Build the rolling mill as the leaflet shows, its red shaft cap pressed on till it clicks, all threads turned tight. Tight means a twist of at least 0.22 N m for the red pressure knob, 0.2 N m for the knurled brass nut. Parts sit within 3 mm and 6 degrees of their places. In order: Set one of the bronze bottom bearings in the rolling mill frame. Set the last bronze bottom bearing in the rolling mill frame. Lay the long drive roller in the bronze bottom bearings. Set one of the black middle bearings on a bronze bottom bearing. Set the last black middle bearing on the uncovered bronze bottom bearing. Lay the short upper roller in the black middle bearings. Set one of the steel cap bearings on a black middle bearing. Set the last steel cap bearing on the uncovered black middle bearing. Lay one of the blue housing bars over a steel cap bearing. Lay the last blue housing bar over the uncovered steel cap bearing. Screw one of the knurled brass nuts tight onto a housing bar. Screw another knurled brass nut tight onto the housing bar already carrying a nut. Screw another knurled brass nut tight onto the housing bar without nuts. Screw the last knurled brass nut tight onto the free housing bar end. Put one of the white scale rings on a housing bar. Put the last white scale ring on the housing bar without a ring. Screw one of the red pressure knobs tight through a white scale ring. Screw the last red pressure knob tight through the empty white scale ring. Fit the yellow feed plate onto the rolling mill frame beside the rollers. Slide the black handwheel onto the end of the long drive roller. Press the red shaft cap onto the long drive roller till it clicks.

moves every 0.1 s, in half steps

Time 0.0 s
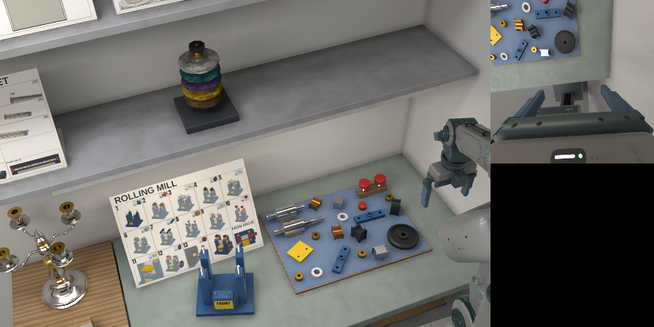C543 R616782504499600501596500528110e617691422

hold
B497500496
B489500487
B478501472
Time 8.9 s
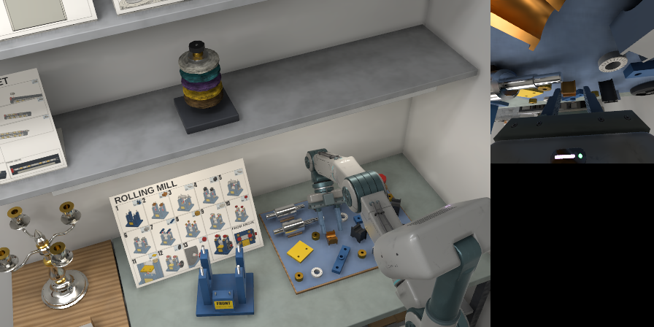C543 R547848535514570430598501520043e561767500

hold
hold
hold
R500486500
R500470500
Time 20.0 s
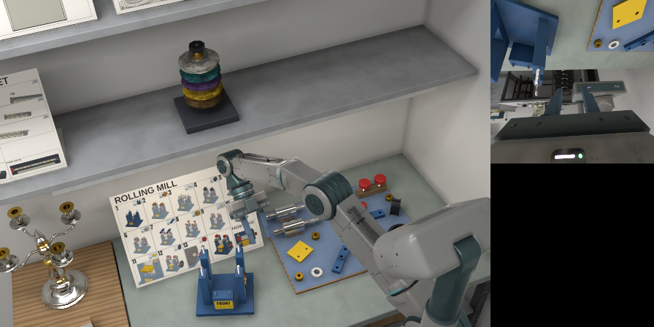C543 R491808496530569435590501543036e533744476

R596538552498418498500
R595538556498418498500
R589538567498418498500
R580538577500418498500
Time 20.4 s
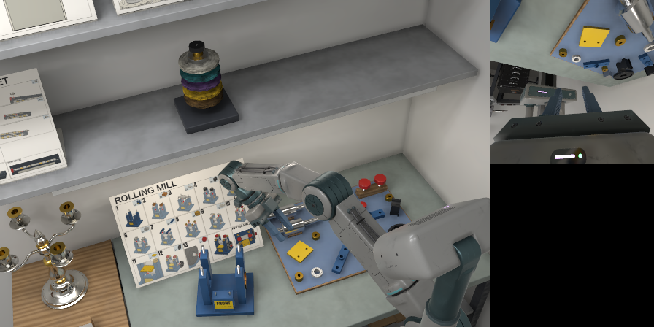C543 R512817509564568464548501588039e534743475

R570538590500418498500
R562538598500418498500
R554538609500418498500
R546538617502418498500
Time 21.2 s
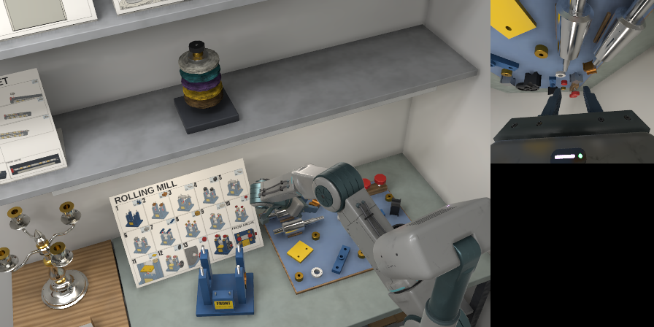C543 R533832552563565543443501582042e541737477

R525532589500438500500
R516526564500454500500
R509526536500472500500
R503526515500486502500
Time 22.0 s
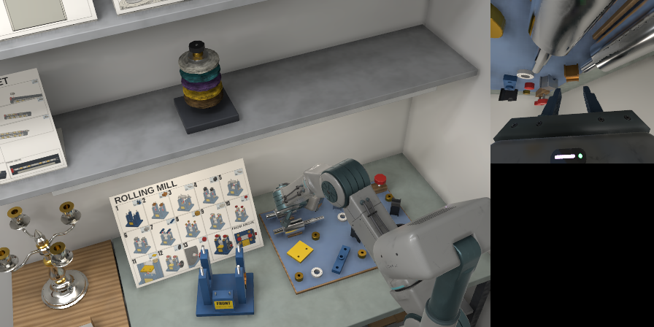C543 R537840567544565563418500557042e544738480

R500500500
hold
hold
R498508500
R498518502
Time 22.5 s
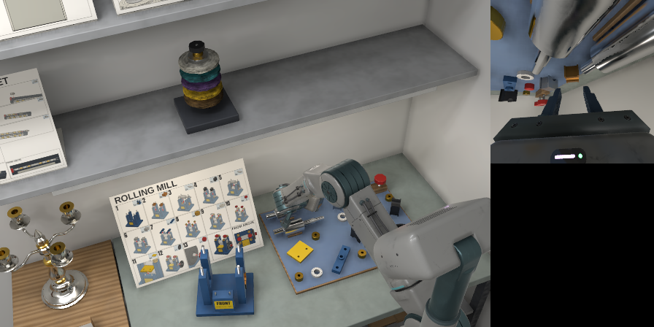C543 R536841567544565563418500557042e544739480

R498530502
R500538502
R500534500
R500522500
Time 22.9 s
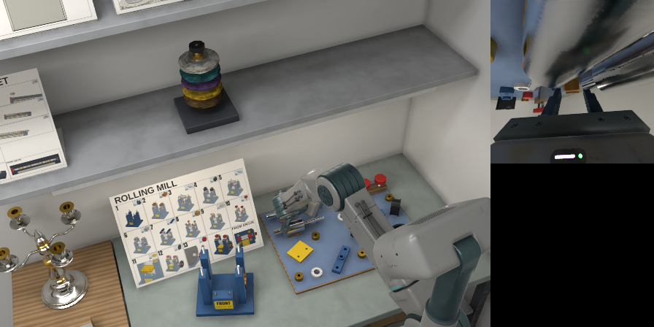C543 R536847567544565563418500557042e542743482

R500510498
R500506498
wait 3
R500502500500500500460
R500502500500500500460
R500502500500500498460
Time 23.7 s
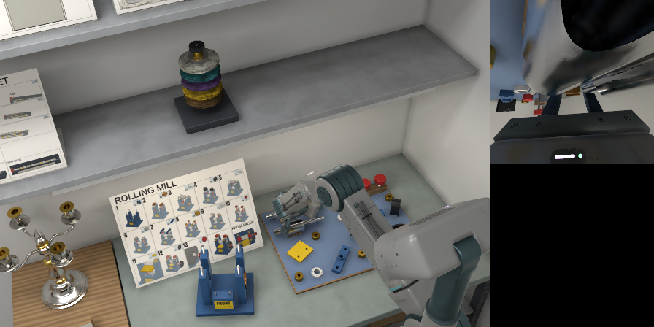C543 R536849567544564563418499558042e542744482

hold
hold
R500502500498500500466
hold
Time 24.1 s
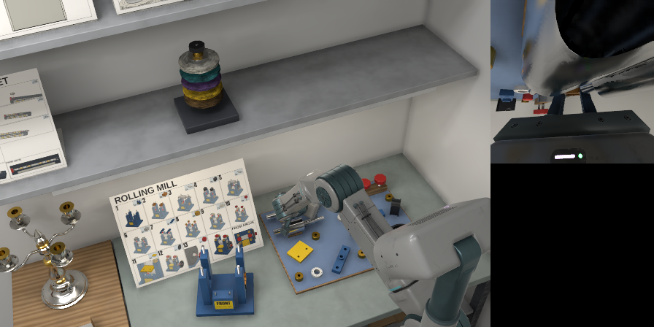C543 R536849567544564563418500558028e541744482

hold
R500492500
R500476500
R495448495500498500500
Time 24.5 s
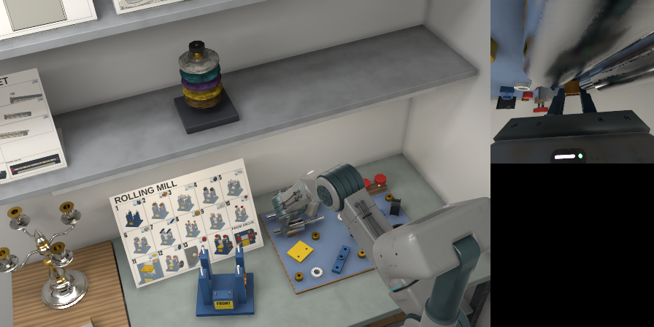C543 R536846567544565562418500557028e542743482

R485422485502496500500
R462414464502492500500
R440424443500488500500
R419442425500484500500
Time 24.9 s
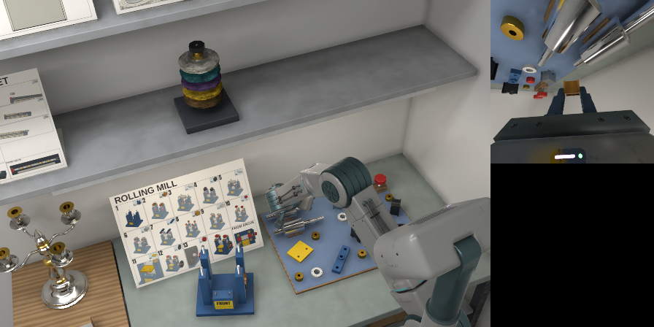C543 R529832561540564565415500553028e543731474

R409452416500482500500
R406458412500482500500
R406460410500482500500
R406460410500482498500
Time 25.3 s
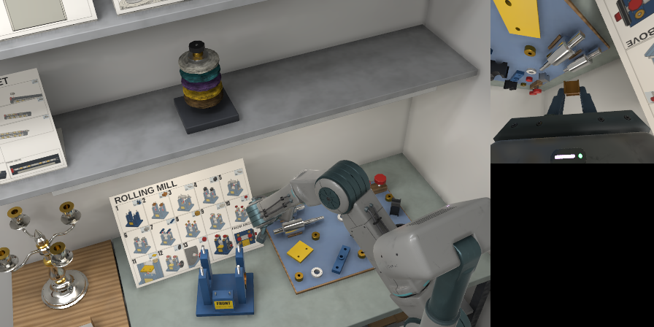C543 R511823543532564570409500542028e540723462

R404458411500480500500
R404458411500482500500
R406460412500482500500
R404460409500480500500
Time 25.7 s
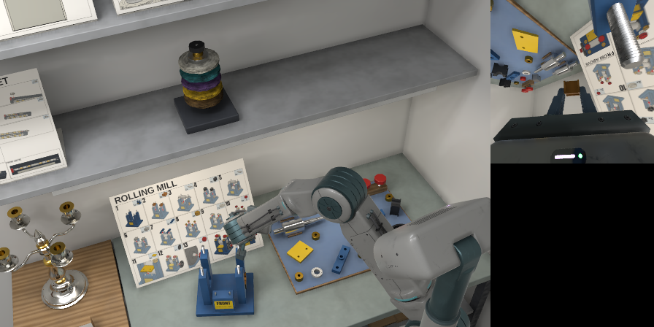C543 R492815525523564573404500530028e536718452

R404460409500480500500
R406458410500482500500
R406458412500482500500
R404460411500480500500
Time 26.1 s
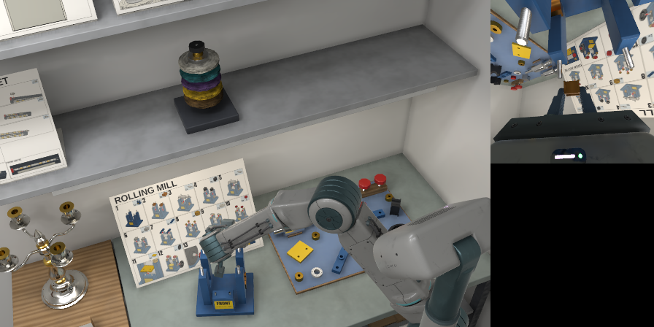C543 R470806504511565575401500515028e533717444

R404460409500480500500
R411468415502482500500
R423480425500484500500
R442508445500488500500
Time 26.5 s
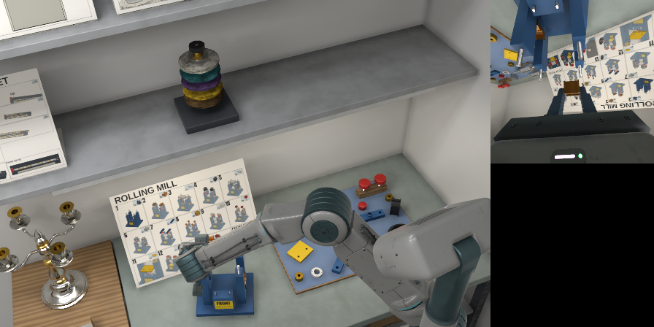C543 R453801488502565576400500503028e528718437

R462540466500492500500
R481556482
R493550494e480524508
R500530498
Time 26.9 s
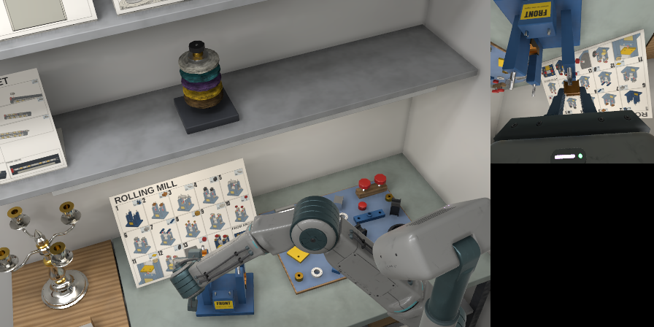C543 R449810484501565576400501500028e522723436

R502518500
hold
R500502500
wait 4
R502502500
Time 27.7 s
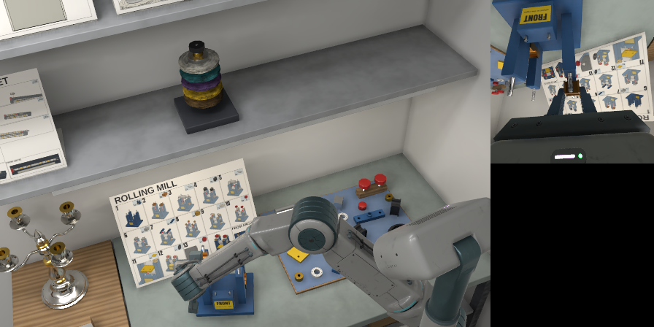C543 R449812484501565576400500500028e521724437

R502506500500498502500
R502508502
R502508502
R502508500
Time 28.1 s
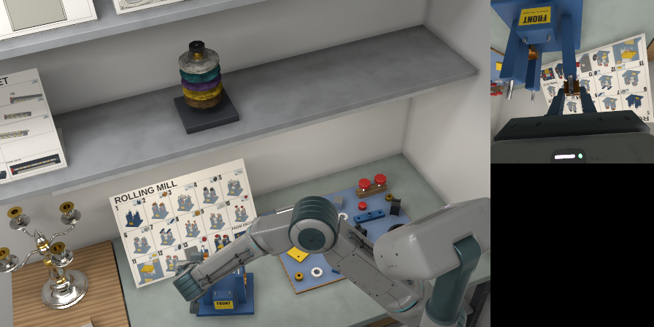C543 R450814485499565576400499499028e521725437

R500508498
R500508498
R500508500
R500506500
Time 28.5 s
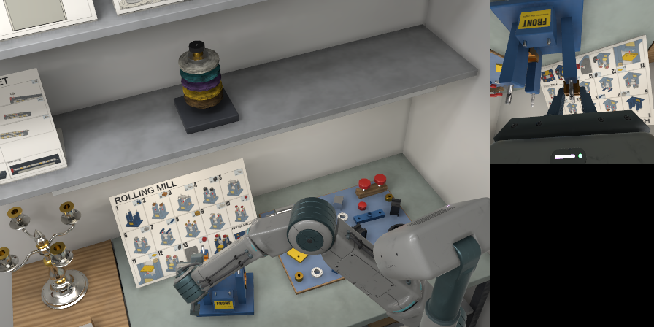C543 R450816485499565576400500500028e521726437

hold
hold
hold
R500510500
R500522500
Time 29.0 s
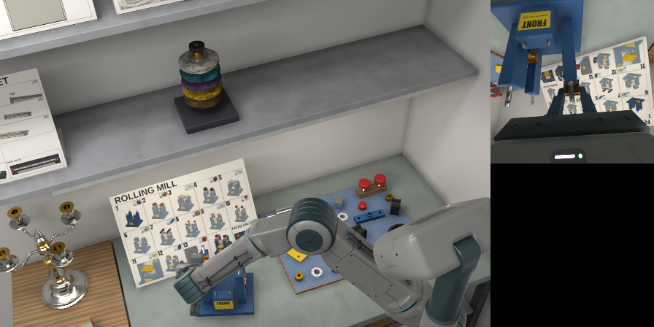C543 R449817485499565576400500500028e520726437

R500538500
R500548500
R500556498
R500558500
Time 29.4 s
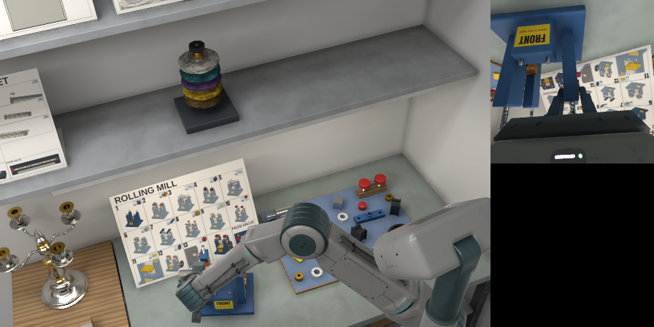C543 R449826485499565576400500500028e517731438

R500556500
R500554500
R500544500
R500534500
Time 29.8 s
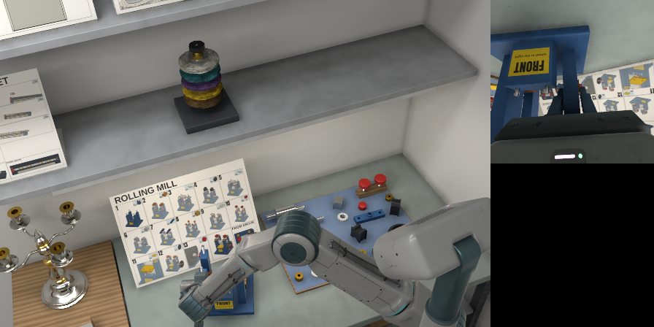C543 R449836485500565576400500500028e512737438

R500520500
R500512500
R500504500
hold
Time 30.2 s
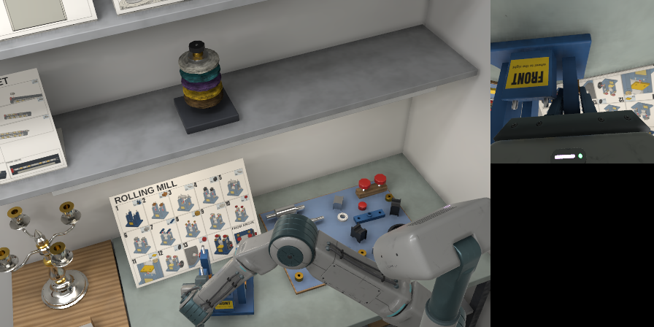C543 R449840485500565576400500500028e511739438

hold
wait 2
R500502500500500500510
R500502500500500500507
hold
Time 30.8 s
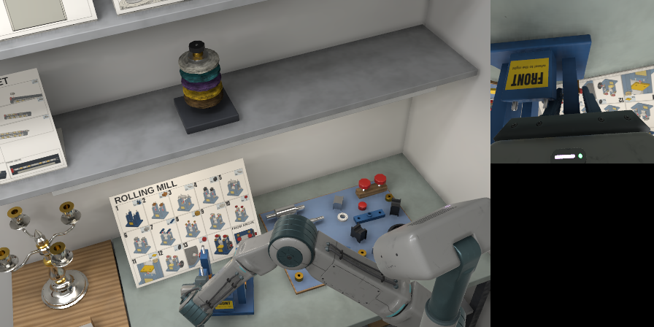C543 R449840485500564577400500500035e511739438

hold
R502490500
R500474500
R500450498
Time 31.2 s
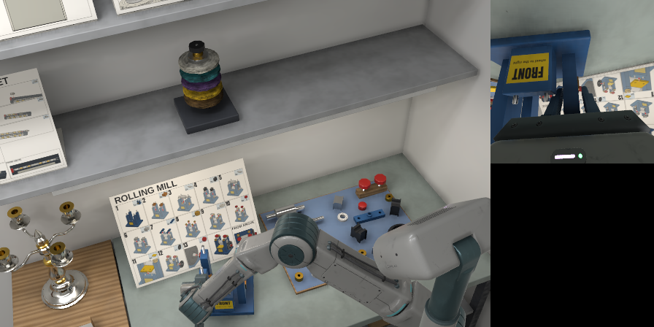C543 R449837485500564576400500500035e512738438

R500426498
R502410500
R502402500
R505404503498502500500
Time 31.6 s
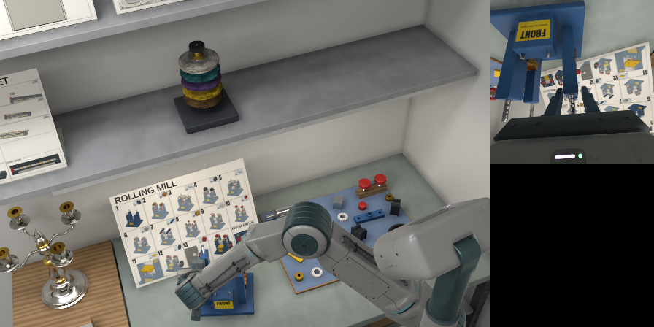C543 R449821485499565576400500500035e518728437

R513408509496506501500
R528424522492514500503e544462517
R546448536485522501500
R569476555477532502500
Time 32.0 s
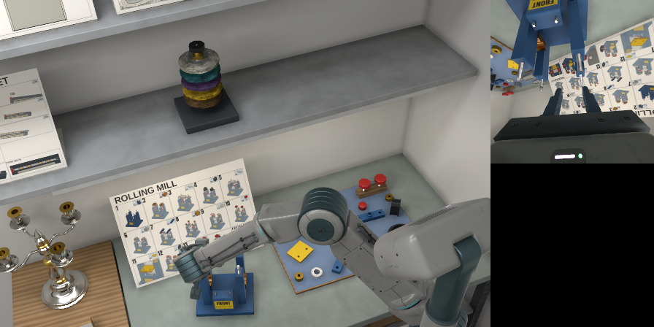C543 R456806490507570571401499510038e526720439

R586496568470542506500
R600508579465550509505
R604514582465552511500
R602522582467552514503
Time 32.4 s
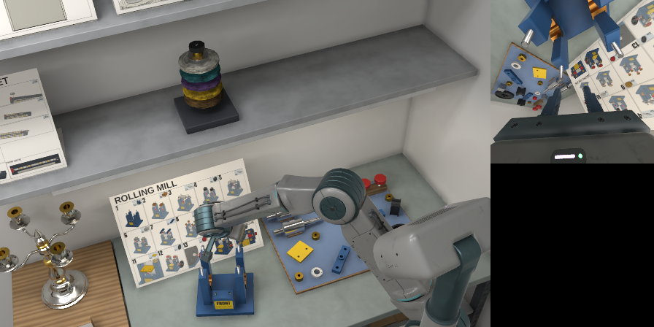C543 R476807505522585548410499543046e536718451

R598532579470552516500
R597542577472550519500
R593550576473548521500
R587556575475548523505
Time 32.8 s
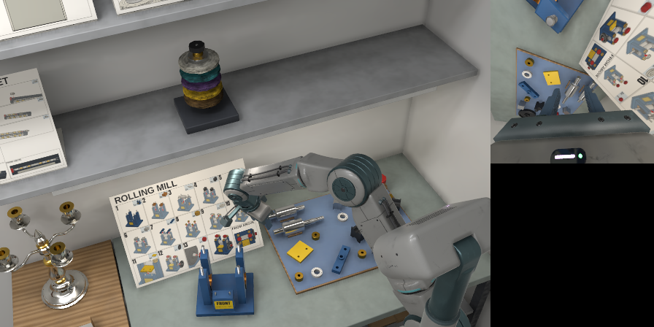C543 R494816521521595522430499571052e546720464

R583562574478548526500
R579566573480546527500
R580566571484544527500
R571560565487538524503
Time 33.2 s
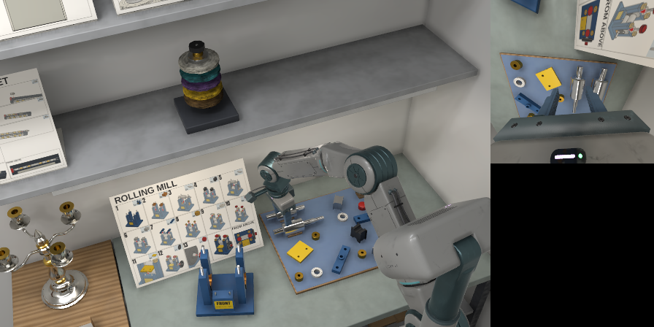C543 R510829536508600504456499590054e558726478

R557550552492532521500
R536538536495522515500
R519532518
R507524507
